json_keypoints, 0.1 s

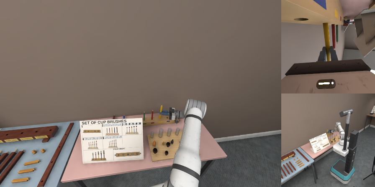R 659 -200 136, 44 90 -7, -90 44 0, 13. Base. Camera 10 131 819, 81 -18 -56, -22 -98 0
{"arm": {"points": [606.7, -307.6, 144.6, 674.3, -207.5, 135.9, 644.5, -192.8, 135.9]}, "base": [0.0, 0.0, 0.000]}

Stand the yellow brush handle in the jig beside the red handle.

{"arm": {"points": [606.9, -307.7, 127.2, 668.6, -204.6, 118.6, 650.6, -195.8, 118.6]}, "base": [-0.2, 0.0, 0.000]}
